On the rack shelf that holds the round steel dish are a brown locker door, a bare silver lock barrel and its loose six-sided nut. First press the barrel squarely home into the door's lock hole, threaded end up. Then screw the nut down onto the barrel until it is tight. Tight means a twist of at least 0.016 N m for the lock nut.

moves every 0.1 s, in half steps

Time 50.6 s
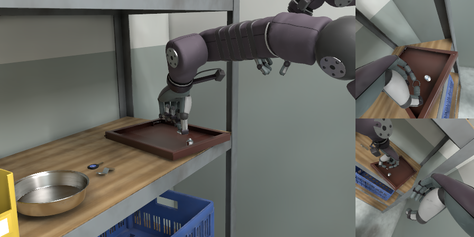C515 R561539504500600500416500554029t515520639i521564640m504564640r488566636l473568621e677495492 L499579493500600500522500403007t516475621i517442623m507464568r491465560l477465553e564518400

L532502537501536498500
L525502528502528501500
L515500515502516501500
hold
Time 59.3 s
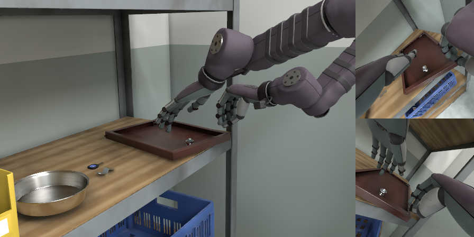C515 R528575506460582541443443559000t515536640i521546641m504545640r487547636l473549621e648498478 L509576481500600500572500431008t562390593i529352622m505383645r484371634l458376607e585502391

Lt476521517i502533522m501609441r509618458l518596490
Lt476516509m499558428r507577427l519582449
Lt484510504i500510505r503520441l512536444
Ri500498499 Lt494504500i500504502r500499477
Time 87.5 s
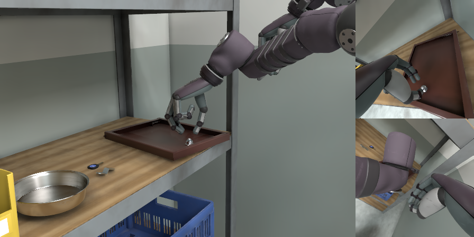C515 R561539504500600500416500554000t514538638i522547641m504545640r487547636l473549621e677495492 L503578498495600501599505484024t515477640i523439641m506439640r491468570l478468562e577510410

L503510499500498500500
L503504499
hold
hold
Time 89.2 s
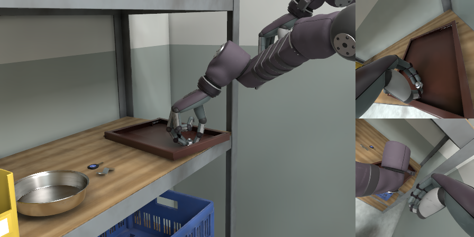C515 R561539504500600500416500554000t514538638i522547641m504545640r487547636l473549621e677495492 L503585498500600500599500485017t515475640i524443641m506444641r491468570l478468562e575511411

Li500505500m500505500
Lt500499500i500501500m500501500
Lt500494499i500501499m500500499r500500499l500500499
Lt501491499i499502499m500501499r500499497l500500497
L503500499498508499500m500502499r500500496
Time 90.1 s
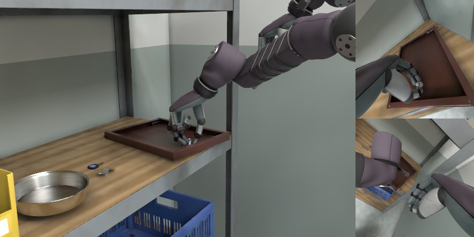C515 R561539504500600500416500554000t514538638i522547641m504545640r487547636l473549621e677495492 L503585498500600499586500449013t516473640i524445641m506446641r491466563l478467557e573511405

L500500500502598501500l499499498e446536447
L502500501502598501500
L500502500501598498500
L502502501501602498500
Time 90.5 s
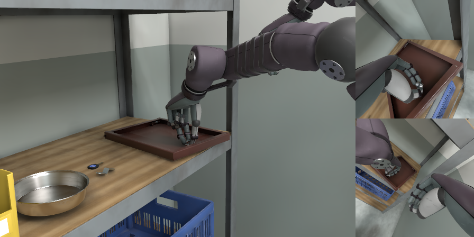C515 R561539504500600500416500554000t514538638i522547641m504545640r487547636l473549621e677495492 L503585498500600499542499409013t516474640i524445641m506446640r491466561l477466555e563519397

L502500501501610498500t498494498m500503499
R502498501 L501500498503608499500t498495499i500502499m500502499
L501502498503576499500t500498500i500501500m500501500
Lt501501500i500498500m500498500
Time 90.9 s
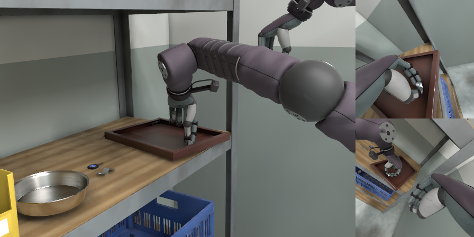C515 R561539504500600500416500554000t514538638i522547641m504545640r487547636l473549621e677495492 L503585499500600500482500402014t516474640i524445641m506446640r491466561l477466555e551535400

Lt501503500i500497500m500496500
Lt500506500i500494500m500493500
Lt499508500i500491500m500492500r500501504l500501504
Lt499508500i500491500r500502506l501501505
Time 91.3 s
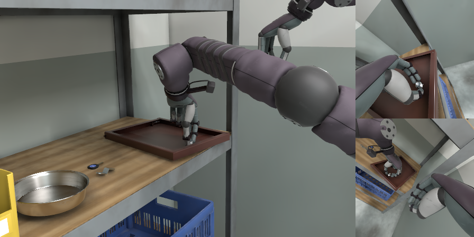C515 R561539504500600500416500554000t514538638i522547641m504545640r487547636l473549621e677495492 L503585498500600500478500402025t516478639i524439641m506439640r491466562l477467556e550536401

L501500498t498507500i500493499r500501506l501501505
Li500496500r500500504l500501503
Li500500501r500500503l500501502
Li500503500
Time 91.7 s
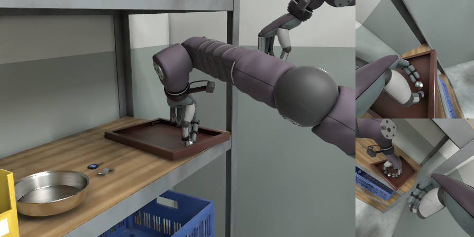C515 R561539504500600500416500554000t514538638i522547641m504545640r487547636l473549621e677495492 L503585498500600500478500402035t515484639i524432641m506436640r491468569l478468562e550536401

L503500499t500498500l500500501
Lt501495500i500501500m500501500
Lt501491499i499502499m500503499r500500497l500499498
Ri500498499 L502500501500498500500t501490499i499503499m500504499r500500496l500500497
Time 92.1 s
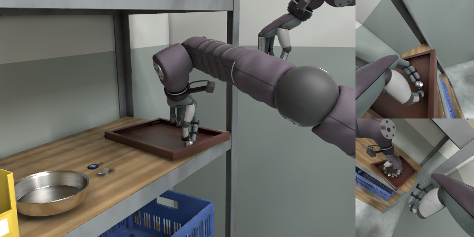C515 R561539504500600500416500554000t514538638i522547641m504545640r487547636l473549621e677495492 L503585498500600500478500402030t515481639i523435640m506438640r491468569l478468562e550536401

L500500500502484501500t501492499i500503499l500500497
L501498498502464501500t500497500r500499496l500499497e515472474
L502498496500432500500t500496500i500502500m500502500l500499497
L502498496500408500500t499505501i500500501m500497501r500501505l500501504
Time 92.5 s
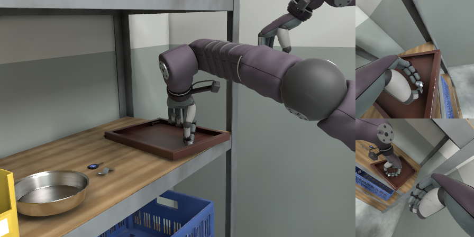C515 R561539504500600500416500554000t515538638i522547641m504545640r487547636l473549621e677495492 L503585498500600500498500400019t515473638i523438639m506441639r491467564l478467557e553531397

R503498499 L503498499500396500500t500507501
L504498500502398501500t500508502m500497501
L503500499501400503500e574430531
L503500497501402503500t501504501
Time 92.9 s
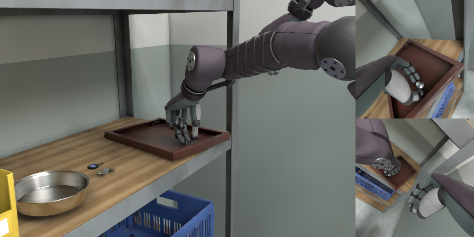C515 R561539504500600500416500554000t515538638i522547641m504545640r487547636l473549621e677495492 L503585498501600499551499414027t514479640i523438640m506438640r491468570l478469562e566516399

L503502497501402503500
L503502499501396503500t503501500
L503502499501394503500
L504500502499422502500
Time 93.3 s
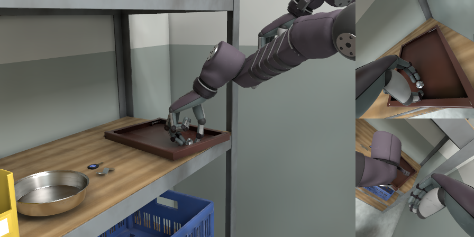C515 R561539504500600500416500554000t515538638i522547641m504545640r487547636l473549621e677495492 L503585497501600500594499467029t514481640i523438640m506437640r491468570l478469562e574511408

L502500501498458504500t502495500i500504500m500505500
Ri499498499 Lt501494500
Li500504500m500505500
Lt500495500i500504500m500505500
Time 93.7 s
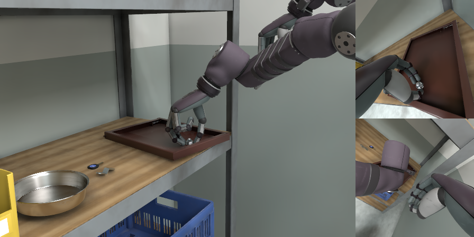C515 R561539504500600500416500554000t514538638i522547641m504545640r487547636l473549621e677495492 L503585498500600500599500485021t515477640i523441640m506442640r491468570l478469562e576511412

Lt500495500i500504500m500505500
Lt500500499i500504500m500505500
Lt500497499i500500499m500501500
Lt500493498i500501499m500502498r500499499l500499499
Lt500491498r500500496l500499497
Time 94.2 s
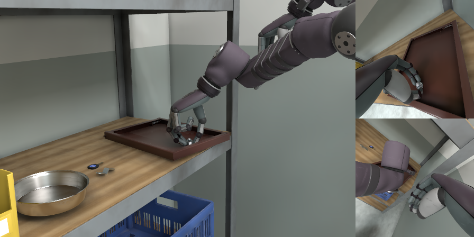C515 R561539504500600500416500554000t514538638i522547641m504545640r487547636l473549621e677495492 L503585498500600500599500485015t515475639i524445640m506446640r491468569l478468562e576511412

Lt500492499i499502500r500500496
L501500498500522500500m500503499r500500496l500499497
L501502498500562500500r500499497l500499497
L502502496500594500500i500502499r500499497l500499497e475504435
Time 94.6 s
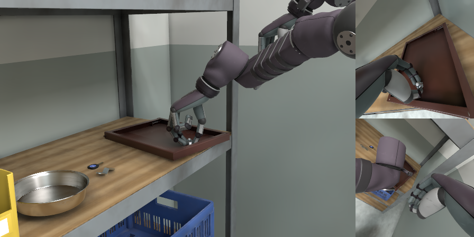C515 R561539504500600500416500554000t514538638i522547641m504545640r487547636l473549621e677495492 L503585498500600500593500464014t515474640i523445640m507446640r491467564l478467557e575510409

L502502496500604500500
L502502496500602500500t500492498i500503499m500504498r500499498l500499498
L503502497500598500500
L504502500500598500500t500492498i499506498m499505498r500499497l500499498
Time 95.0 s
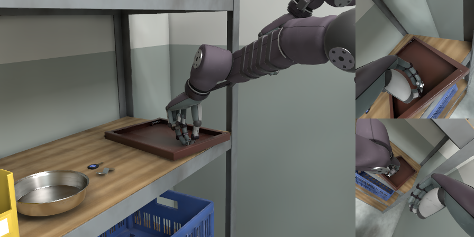C515 R561539504500600500416500554000t514538638i522547641m504545640r487547636l473549621e677495492 L503585497499600499555500417012t516472639i524444640m507446640r491466562l478466555e568514399

L505500498501600498500
L503500497501606498500m500504499r500499497l499499498e412596483
L503500497501614498500m500503499r500499498
L504500495503594499500t500497499i499503499m500501499r500499500
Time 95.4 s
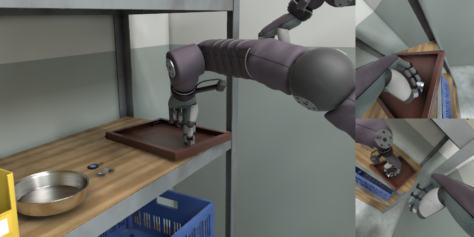C515 R561539504500600500416500554000t514538638i522547641m504545640r487547636l473549621e677495492 L503585498499600499494499400011t516472639i524444640m506449640r491465558l477465553e554528396

L502502494503556499500t500501500i500499500m500499500r500501502l501501501
L502500494501522498500t500503500i500498500m500496500
Lt500505500i500496500m500494500
Lt500506501i500494500m500490501r500501503l500501503
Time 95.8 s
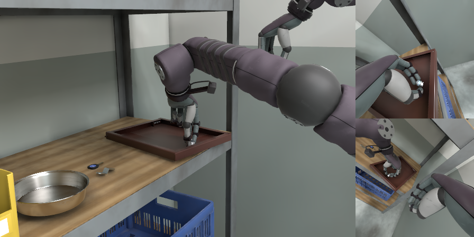C515 R561539504500600500416500554000t514538638i522547641m504545640r487547636l473549621e677495492 L504585497500600500478500402020t516475639i524439640m506443640r491466560l478466554e550535399

Lt499505501i500494500m500492501r500501506l500502505
Lt499505501r500501507l500502506
Lt499505500i500501500r500501506l500501505
Lt499505500i500502500m500499500
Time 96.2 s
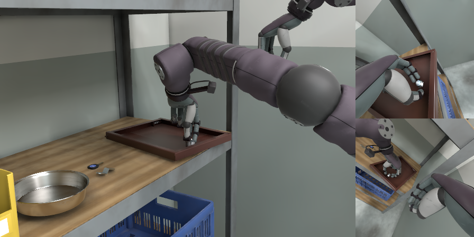C515 R561539504500600500416500554000t514538638i522547641m504545640r487547636l473549621e677495492 L504585497500600500478500402029t516480639i524435641m506437640r491468569l478468561e550535399

Lt498504500l500500502
Lr500500501
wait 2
L504500502500486500500
L506500502500466500500t500501500
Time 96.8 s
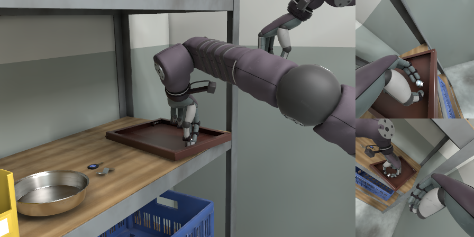C515 R561539504500600500416500554000t514538638i522547641m504545640r487547636l473549621e677495492 L504585497500600500478500402030t515481639i524436641m506436641r491468570l478468562e550535399

L507500503500434500500t501496500i500502500m500502500r500500499l500500499
L506500500500408500500t502491499i499504499m500504499r500500496l500500497
L504500500501398503500t502490499i499504499
L503500499501398503500t501492499i500504499m500504499r500500496l500500497e581416514
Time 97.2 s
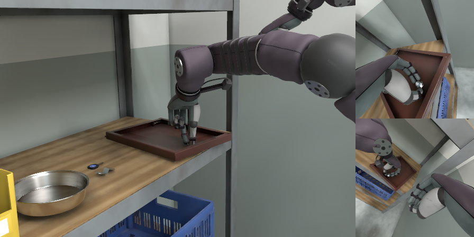C515 R561539504500600500416500554000t514538638i522547641m504545640r487547636l473549621e677495492 L504585497501600499520499402022t515476639i523439640m506439640r491468567l478468560e560521396

L503498499501402503500t501497500i500502500r500499496l500499497
L503498499502402501500t501504501i500499501m500499501l500499497
L504498502501402503500i500498501r500499500l500499499
L504500502501396503500r500500503l500500502
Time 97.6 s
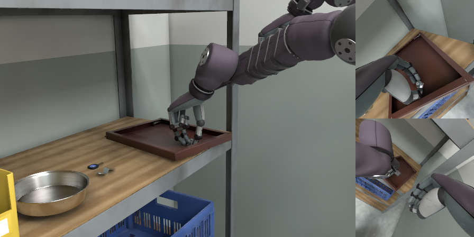C515 R561539504500600500416500554000t514538638i522547641m504545640r487547636l473549621e677495492 L504585497501600499578499437021t515476639i523440640m506440640r491467563l478467557e572511402

L504500502501392503500i500497500m500498500r500501504l500501503
L504500500500418504500r500501503l500501503
Lr500500502l500501502
L502500501499486502500t501501500r500500503l500501503
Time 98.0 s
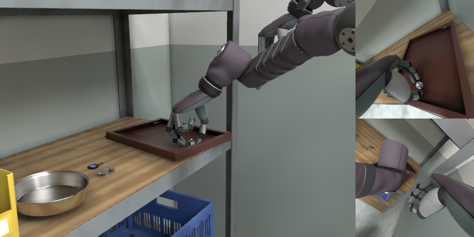C515 R561539504500600500416500554000t514538638i522547641m504545640r487547636l473549621e677495492 L504585497500600500599500483025t514477639i523438640m506438640r491468567l478468560e577510411

L502500501t501496500i501504500m500504500
hold
Lt501500500i500504500m500505500
Li500505500m500505500
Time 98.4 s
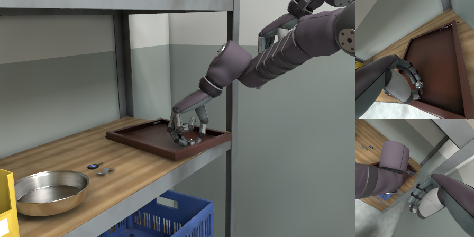C515 R561539504500600500416500554000t514538638i522547641m504545640r487547636l473549621e677495492 L504585497500600500599500484020t514476639i524442640m506442640r491468570l478469563e577510412

Lm500505500
Li500505500m500505500
Li499500500m500505500
Lt501497500i499501499m500500499
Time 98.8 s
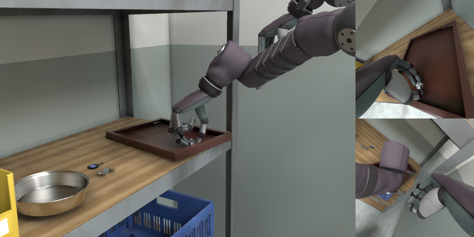C515 R561539504500600500416500554000t514538638i522547641m504545640r487547636l473549621e677495492 L504585497500600500599500484017t515478639i524445641m506447641r491468570l478469563e577510412

Lt501492499i499502499m500501498r500500498l500499498
Li500503499r500500496l500500497
L503500499500504500500t500494499i500504499m500503499l500500497e494504493
L503500499500538500500r500499496l500499497
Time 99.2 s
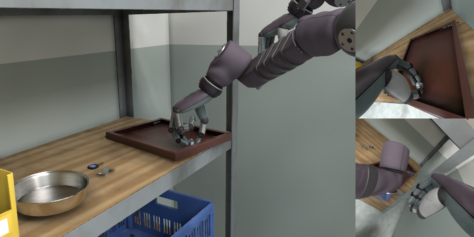C515 R561539504500600500416500554000t514538638i522547641m504545640r487547636l473549621e677495492 L504585497500600500599500484014t515475639i524446640m506447640r491468566l478468560e577510411

L503502499500576500500r500499497l500499497
L503500497500600500500r500499497
L503500497502604501500r500499497l500499498
L503500499502600501500
